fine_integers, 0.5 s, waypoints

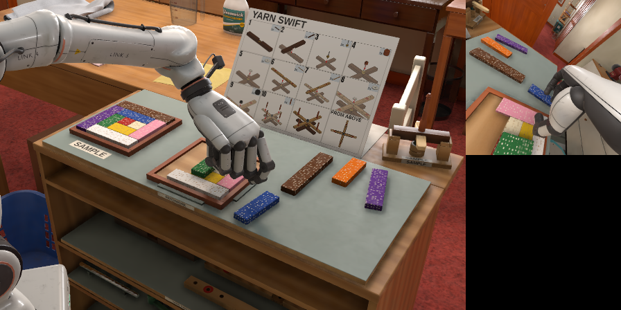R 566 142 924, 4 -4 -100, 57 -82 5, 35, tips 21 25 162, 23 102 159, 9 61 102, -14 57 87, -31 57 80. Base. Camera 287 -770 1563, 24 82 -52, 96 -27 1
56636,14228,92396,29493,9332,474,3535,2121,2496,16247,2287,10230,15896,879,6092,10156,-1421,5725,8726,-3067,5666,7970,0,0,0

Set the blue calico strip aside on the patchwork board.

59447,9480,89796,29835,8743,75,3098,2245,2978,15770,2282,10235,15870,879,6205,10484,-1419,5727,9368,-3032,5666,8295,-64,75,2
